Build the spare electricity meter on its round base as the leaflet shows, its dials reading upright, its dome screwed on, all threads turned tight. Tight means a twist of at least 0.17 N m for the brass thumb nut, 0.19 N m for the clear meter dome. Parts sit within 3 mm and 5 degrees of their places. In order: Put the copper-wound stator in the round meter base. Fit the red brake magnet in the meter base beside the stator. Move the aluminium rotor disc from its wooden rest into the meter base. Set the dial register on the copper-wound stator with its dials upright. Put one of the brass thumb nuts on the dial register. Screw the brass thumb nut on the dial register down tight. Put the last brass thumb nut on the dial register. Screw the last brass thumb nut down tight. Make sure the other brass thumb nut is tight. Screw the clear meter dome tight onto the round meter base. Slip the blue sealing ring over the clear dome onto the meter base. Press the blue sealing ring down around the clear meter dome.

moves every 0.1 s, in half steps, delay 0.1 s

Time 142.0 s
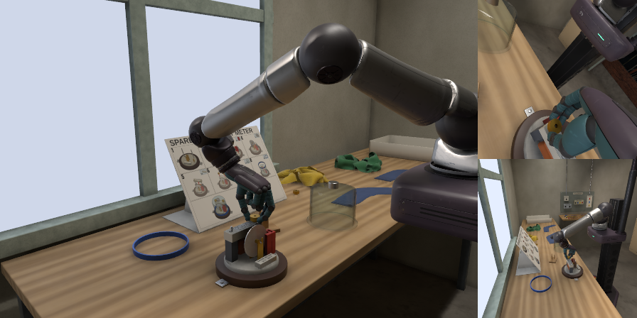C513 R510582456501600500595499469015t513531624i523560625m505560625r490543556l478542551e540491409

R501498499500548500500
R500498497500544503500e495502517
R500498497500530503500
Rt509524491m501489495
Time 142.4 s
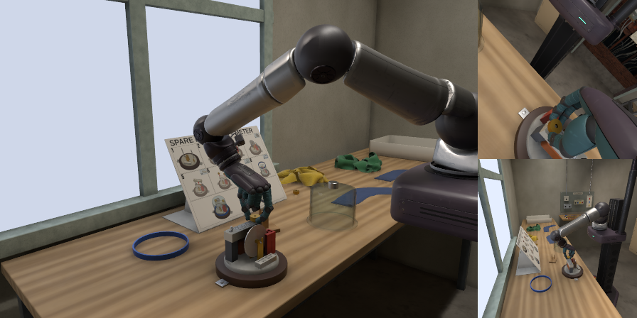C513 R510582456501600500584499446015t512531624i523560625m505561625r490543556l478542551e539491412

hold
hold
hold
Ri498486495m499491496
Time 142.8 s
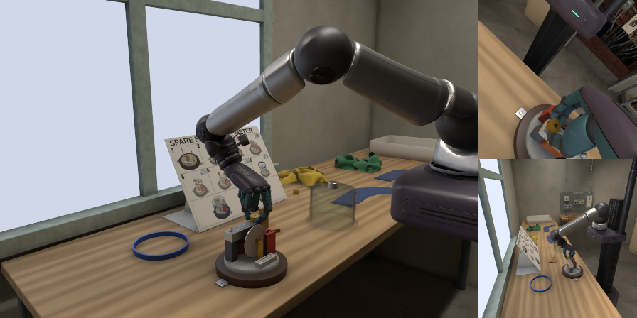C513 R510582455501600500582500442015t515531624i523562625m507560624r490543556l478542551e539491412

hold
R503498503
R504498504
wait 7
Rt506519494i499488496m499493497
Rt502507498i500496499m500497499
Rt500499500i500501500m500501500
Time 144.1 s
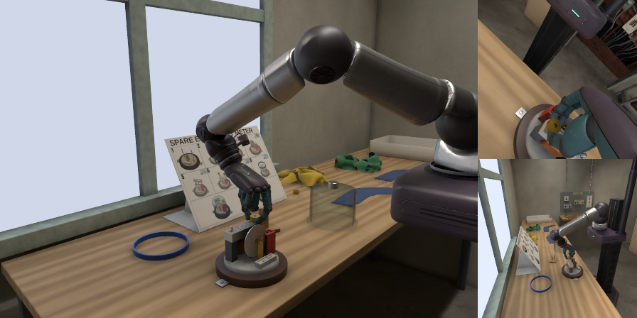C513 R510582455500600500582500442016t514530624i523562625m506560625r490543556l478542551e539491412

Rt500497500i499503500m500503500
R503498503t501495500i499505500m500504500
Rt501490500i500511500m500512500r500498504l501498502
Rt501492501i501509500m500513500r500499504l501498505
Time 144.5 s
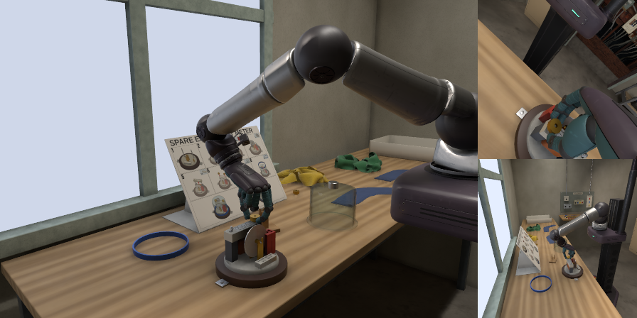C513 R510582456500600500582500442028t514524624i522568626m507566625r490542557l478541551e539491412

Rt501496500i501505499m500508500r500497504l500499504
Rt501499500i501501500m500502500r500499505l500499503
Rm500499500r500499505
Rr500501503l500500502
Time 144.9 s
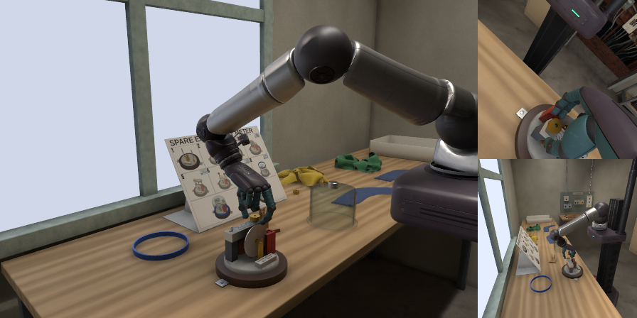C513 R510582456500600500582500442039t515520624i523574625m506574625r490540563l478539556e539491412

Rr500500502l500500502
Rr500500502
Rl501500502
hold
hold
Rl500500501
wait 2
R503498497
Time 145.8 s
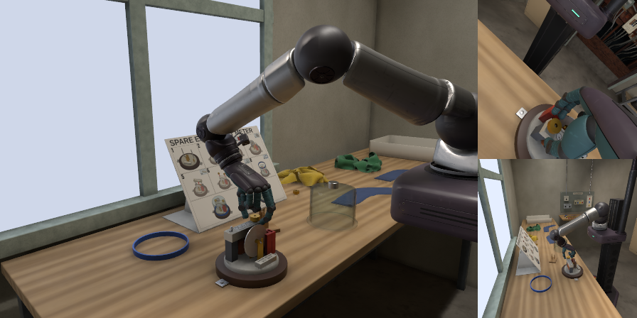C513 R510582456500600500582500442039t515520624i523574626m506574625r490540566l478539560e539491412

hold
hold
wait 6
R506476508500496500500
R509458519500488500500
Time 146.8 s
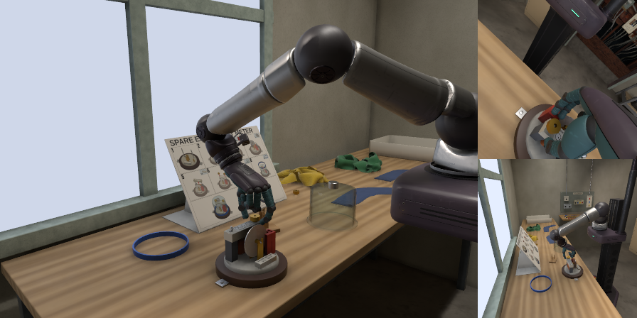C513 R510581456500600500582500442039t515520624i523574626m506574625r490540566l478539560e539490412

R520458549500468500500
R531478578500448500500
R539498602500434500500
R542510613500426500500
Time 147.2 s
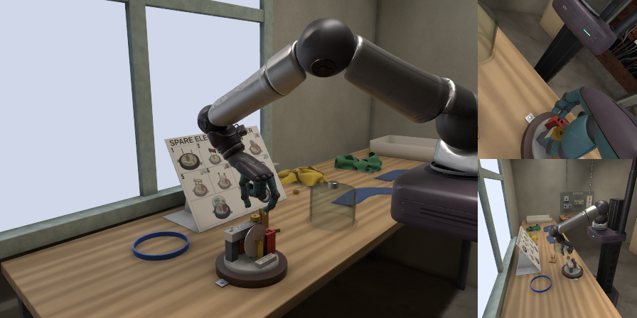C513 R514577466500600500593500463039t515520624i523574626m506574625r490540566l478539560e540488414

R544516617500424500500
R544516617501422499500
R545518619501422499500e495508509
R544518617501422499500
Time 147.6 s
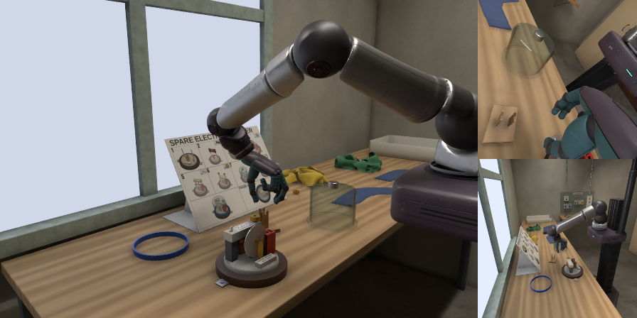C513 R520580485500600500600500505039t515520624i523574626m506574625r490540566l478539560e539488417

R545518616501422499500
R545518616500422500500
R544518617501422501500
R545518619501422501500
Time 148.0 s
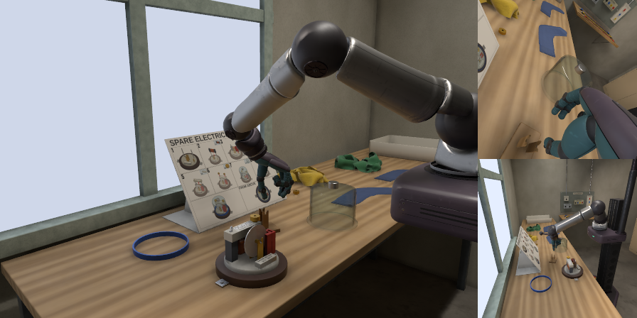C513 R527583504500600499588500547039t515520624i523574626m506574625r490540566l478539560e539487420

R544518617503422500500
R545518616503422500500
R545518616501424501500
R545518616501424501500
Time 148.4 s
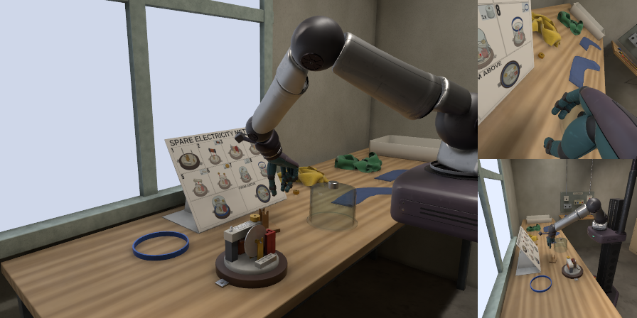C513 R534586523501600499560500580039t515520624i523574626m506574625r490540566l478539560e540484430

R544518617501422501500
R544520617501422501500
R544520617501422501500
R545518616501424501500
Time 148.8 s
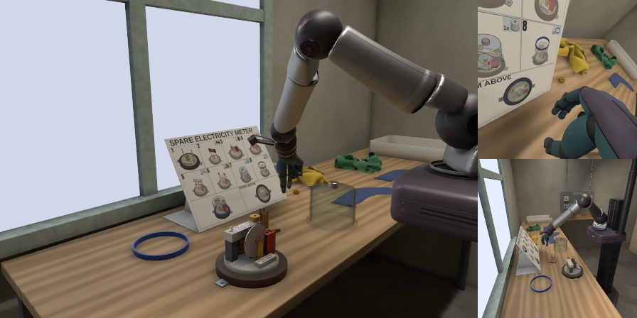C513 R541590542501600499521501598039t515520624i523574626m506574625r490540566l478539560e546477451

R543516612501426501500
R540514609502428504500
R537512603502432504500
R536510599502436504500
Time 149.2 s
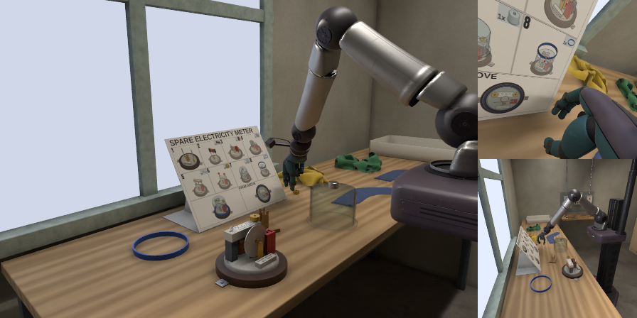C513 R547593559502600499480501598039t515520624i523574626m506574625r490540566l478539560e567471481

R532508595502440504500
R533510594502440504500
R534510595502440504500
R533512585502448504500e701596598
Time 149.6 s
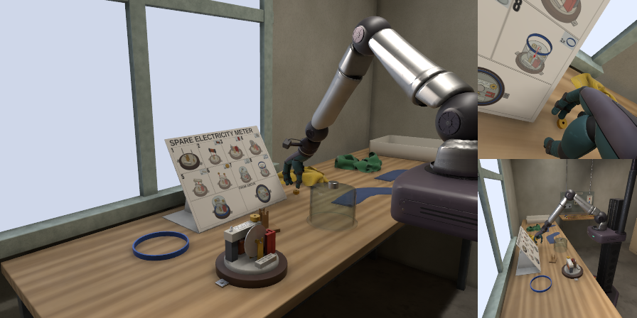C513 R552597574502600499448502585039t515520624i523574626m506574625r490540566l478539560e600477504

R528516570502460504500
R518516545502476504500
R509512522
hold
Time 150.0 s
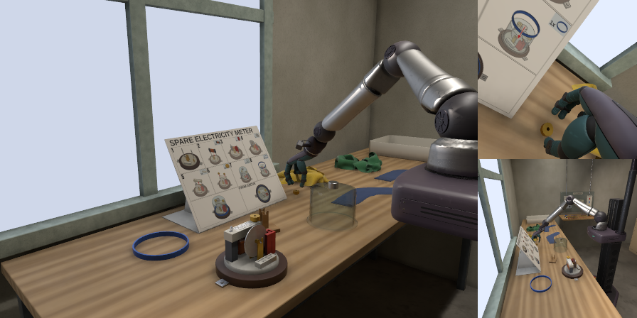C513 R556599583501600500433501575039t515520624i523574626m506574625r490540566l478539560e619490513

R501500501501498501500
hold
hold
hold
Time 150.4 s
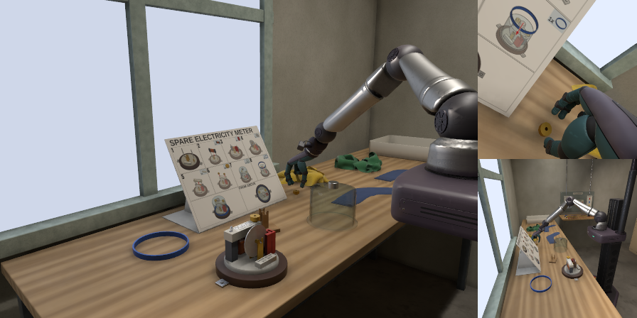C513 R556599584500600500433500574039t515520624i523574626m506574625r490540566l478539560e620491513

R500498497
hold
R498498496
R497498494
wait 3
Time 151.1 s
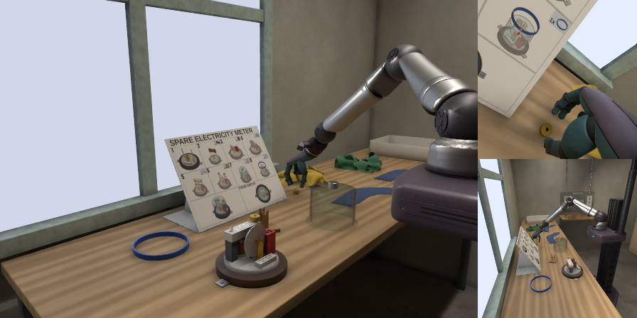C513 R555599583500600500433500574039t515520624i523574626m506574625r490540566l478539560e620491513

R501512499
R503528497t500505501i500494500m500495501
R503540497t500511501i500487500m500489501
R501540499t500511500i500487500m500488500
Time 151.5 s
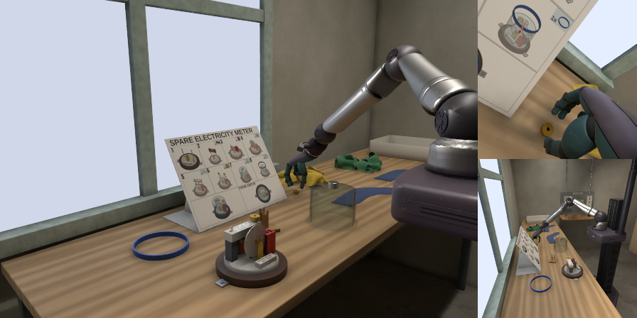C513 R556602583500600500433500574034t515522625i523571626m506571626r490540566l478539560e619493514

R501528499t500512500i500491500m500488500
Rt500502500i500494500m500494500
Rt500505498i500497499m500498499r500500499
Rt501514495i499494497m499495496r500500497l500500498
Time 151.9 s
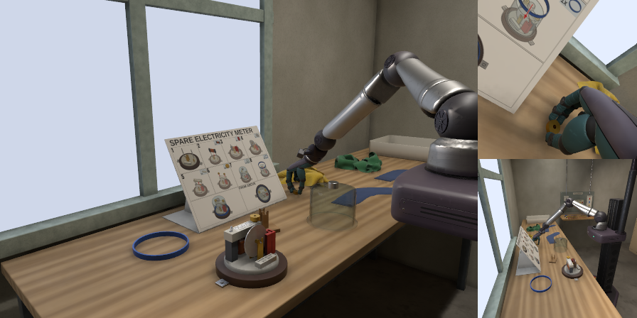C513 R555606583500600500433500574018t515528626i524560626m507562627r490540566l478539560e619495514

Rt502522492i498491496m499491495l501500497
Rt502522492r500500497
Rt502522493i498490497m500490496r500500497l501501497
Rt501521493m500489496r500500497
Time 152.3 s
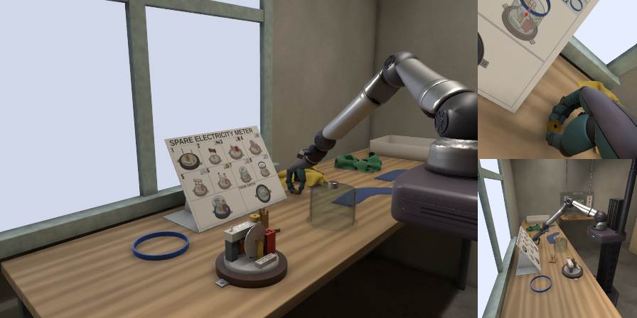C513 R556606583500600500433500574016t516531624i524560625m506562625r490540563l479539557e619495515

Rr500500497l501501498
Ri498489496r500500497l500500498
hold
Rr500501497l500500498
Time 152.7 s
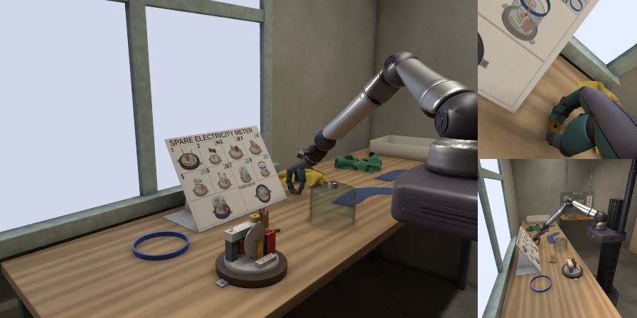C513 R556606583500600500433500574016t515531624i524560625m507562625r490540559l479540554e619495515

R501486499
R500462497
R494438480500490500500m499489495r500501499l500501499
R480422451500470500500
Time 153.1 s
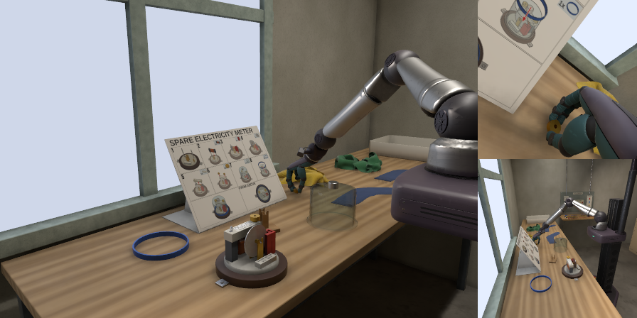C513 R555602583500600500432500573016t515531624i524560625m507562626r490541557l479540552e620492513

R469428419500450500500
R460446399500436500500r499501499l500501499
R455464387500430500500
R452472384500426500500
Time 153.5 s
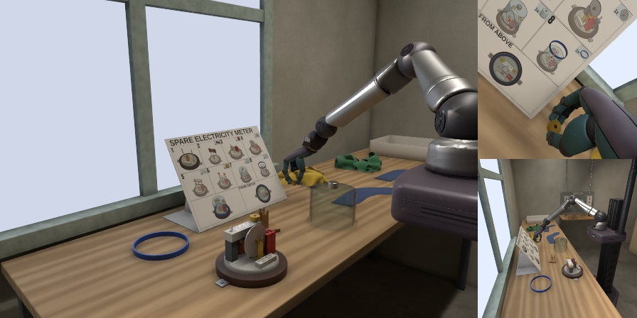C513 R550593569500600500413500549016t515531624i524560625m506562625r490542556l478542551e631490511

R449476381500424500500
R451476380499424501500
R451478380499424501500
R452478381499426501500e510544512
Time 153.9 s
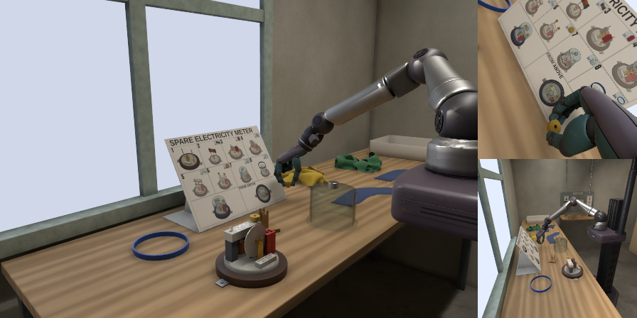C513 R542589550500600501400500509016t515531624i524560625m506562625r490542556l478542551e637495512

R452478381499426501500
R452478381499426501500
R452478381499426501500
R452478381499426501500
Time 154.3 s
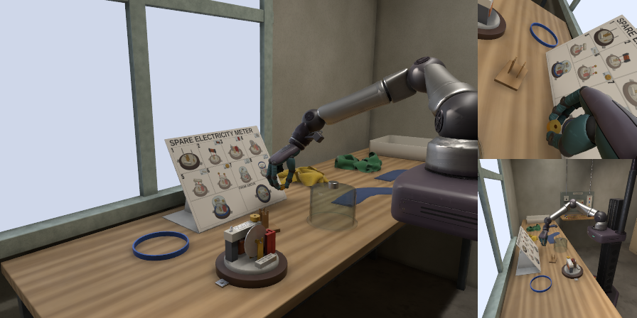C513 R534586531500600500405500468016t515531624i524560625m506562625r490542556l478542551e636501514

R452478381500426500500
R452478381500426500500
R452480381500426500500
R452480381499426501500e418526511
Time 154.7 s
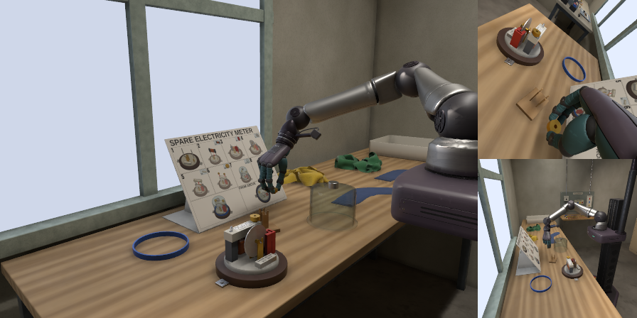C513 R526582512499600500427500432016t515531624i524560625m506562625r490542556l478542551e626503516

R454478383499426501500
R454478383499426501500
R454478383500426500500
R452480381500426500500
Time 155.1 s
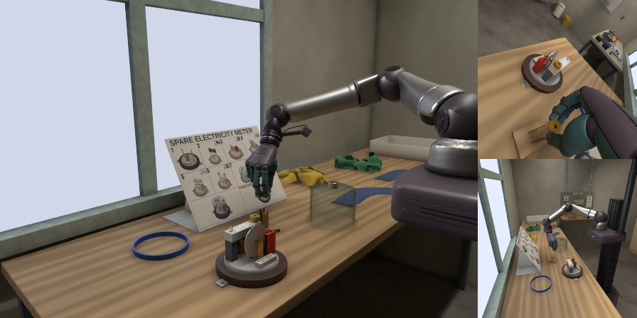C513 R518579493499600500461499408016t515531624i524560625m506562625r490542556l478542551e611506517

R452478381500426500500
R454478383499426499500e376516475
R454478383499426499500
R454478383499426499500
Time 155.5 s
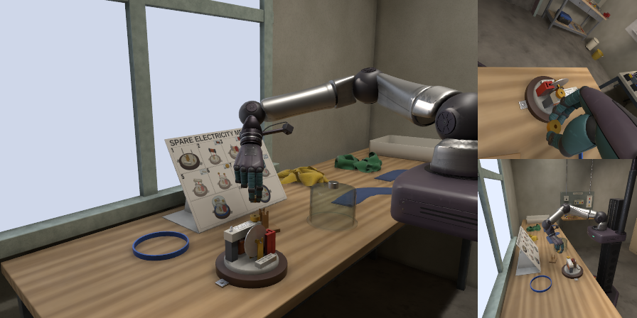C513 R510576474499600499502499400016t515531624i524560625m506562625r490542556l478542551e591507513

R454478383500426500500
R452478381499426501500
R454480383499426501500
R455486387500428500500e377514412
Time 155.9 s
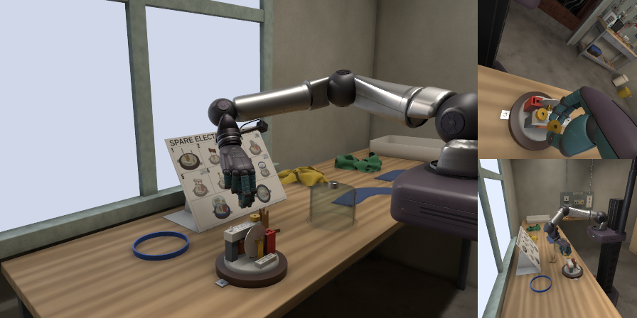C513 R501573455500600498543499410016t515531624i524560625m506562625r490542556l478542551e570508503

R464500404500440500500
R475524433500458500500
R489532465
R498526487500490500500
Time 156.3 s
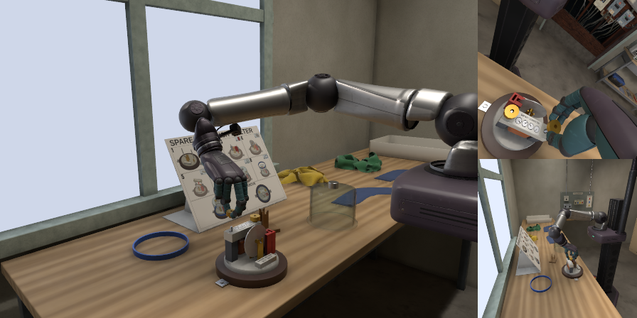C513 R496575442501600498566498425016t515531624i524560625m506562625r490542556l478542551e556511492

hold
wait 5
R504498501
hold
hold
